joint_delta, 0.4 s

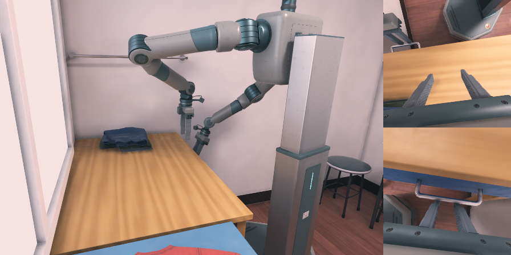R joints 43 -4 -93 39 71 -34 -32, 569 126 660, 10 39 -91, 97 -25 0, 39. L joints 77 60 -124 129 51 -60 -23, 384 318 902, 4 -2 -100, -97 26 -4, 77. Torso joints 896. Base. Camera -727 1044 1335, 79 -54 -28, -56 -83 3

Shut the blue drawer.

R498478509469513505476500 L500501500498501502497500 B500500500
